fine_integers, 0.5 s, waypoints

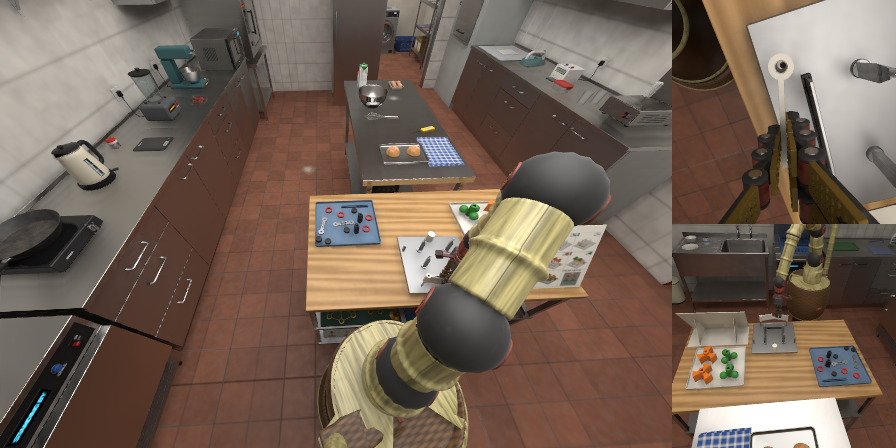R 217 -412 939, 0 0 -100, 79 -61 0, 4. Base. Camera 42 155 1792, 57 -26 -78, -42 -91 0
21691,-41188,93858,-28206,-13819,10,386,0,0,0

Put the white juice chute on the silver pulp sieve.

21803,-41314,92013,-28193,-13966,-69,0,14,13,1
